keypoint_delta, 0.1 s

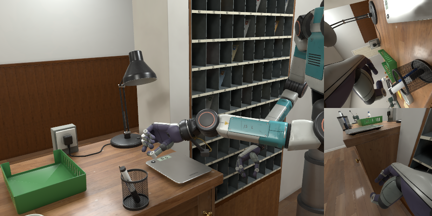R 364 594 1106, 1 73 -68, -98 14 14, 30, tips 15 25 122, 21 70 123, 4 71 122, -12 71 120, -28 72 108. L -68 343 790, -79 41 -46, 50 0 -86, 6, tips 17 -30 104, 18 -66 105, 7 -37 87, -8 -32 78, -18 -32 70. Camera 1407, -1 25 97, 100 3 0

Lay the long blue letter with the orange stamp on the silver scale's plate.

R500500500504499500495501501t500500500i500500500m500500500r500500500l500500500 L517473510498501504503501497t500500500i500500500m500500500r500500500l500500501
